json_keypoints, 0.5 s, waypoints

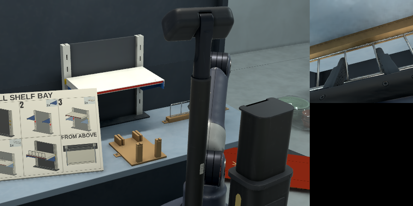R 596 -410 49, 63 -6 -77, 9 100 0, 59. Camera -985 972 923, 75 -54 -38, -58 -81 2
{"arm": {"points": [519.5, -402.6, 141.7, 592.0, -449.7, 49.5, 599.5, -370.8, 49.2]}}

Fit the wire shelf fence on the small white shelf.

{"arm": {"points": [517.8, -393.0, 232.2, 590.6, -435.0, 139.7, 597.1, -365.9, 139.5]}}
